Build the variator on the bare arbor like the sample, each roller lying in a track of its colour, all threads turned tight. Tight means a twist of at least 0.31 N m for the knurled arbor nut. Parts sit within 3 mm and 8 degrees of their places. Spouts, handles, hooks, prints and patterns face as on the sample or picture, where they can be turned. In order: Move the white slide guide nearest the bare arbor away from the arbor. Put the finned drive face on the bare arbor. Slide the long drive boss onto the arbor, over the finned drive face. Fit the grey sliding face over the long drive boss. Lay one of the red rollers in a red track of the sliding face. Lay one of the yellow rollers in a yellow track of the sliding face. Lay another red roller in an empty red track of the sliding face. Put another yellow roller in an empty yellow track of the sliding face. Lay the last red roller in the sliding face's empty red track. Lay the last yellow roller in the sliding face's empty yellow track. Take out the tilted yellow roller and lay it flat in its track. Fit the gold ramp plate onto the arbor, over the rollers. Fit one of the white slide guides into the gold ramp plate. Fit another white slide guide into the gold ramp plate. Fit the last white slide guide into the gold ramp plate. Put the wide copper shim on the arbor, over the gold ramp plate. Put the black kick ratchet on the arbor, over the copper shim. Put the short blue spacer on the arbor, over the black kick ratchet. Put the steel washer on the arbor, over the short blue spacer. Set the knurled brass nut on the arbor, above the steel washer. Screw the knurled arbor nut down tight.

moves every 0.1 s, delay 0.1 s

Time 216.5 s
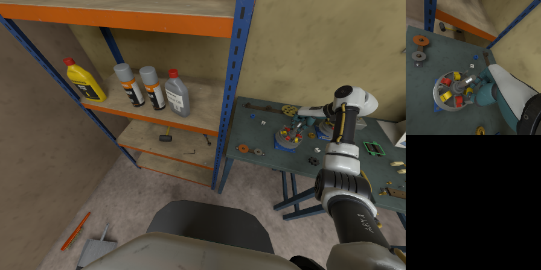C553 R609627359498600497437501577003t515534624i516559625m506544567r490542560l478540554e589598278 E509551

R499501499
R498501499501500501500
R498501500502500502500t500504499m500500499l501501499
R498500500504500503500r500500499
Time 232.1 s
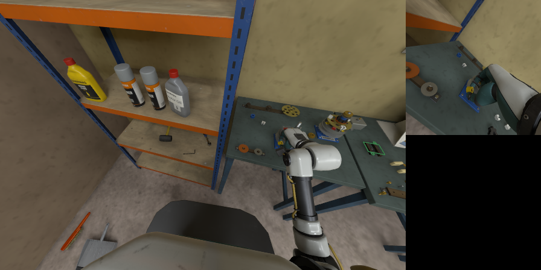C553 R588631339508595530512469594005t516533624i516561625m507545563r490543556l478542551e571630232 E509551

R516502483503527519500
R517503485503526519500
R518505485504527519500
R518507486505527519500
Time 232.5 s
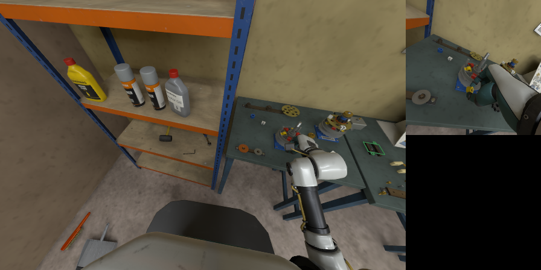C553 R594632333495594534551473582005t516533624i516561625m507545563r490543556l478542551e577627224 E509551

R519510486505527519500
R520512486506527518500
R521515486506527518500
R520518487507527517500
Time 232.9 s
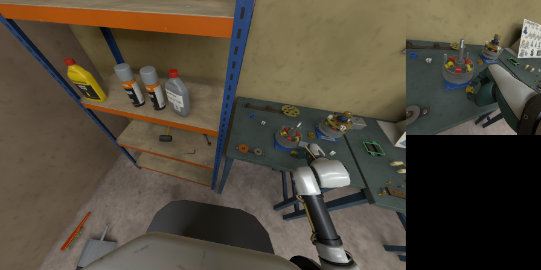C553 R601636328486589544581484557005t516533624i516561625m507545563r490543556l478542551e582623216 E509551

R519520489507525515500
R517521490507522513500
R511520493505515509500
R506517496502508504500
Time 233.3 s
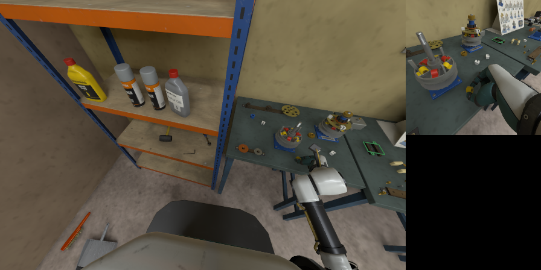C553 R608644324485581556596498529005t516533624i516561625m507545563r490543556l478542551e583622211 E509551

R501512497500503501500
R500507497
R500503498
hold
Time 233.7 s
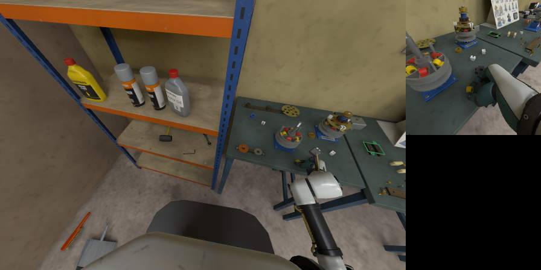C553 R610649323485580558597500524005t516533624i516561625m507545563r490543556l478542551e581622209 E509551

hold
hold
R499500501501500500500t500506498i500494498
R499500500502500500500t499500500i500500501
Rt500498500i500502500
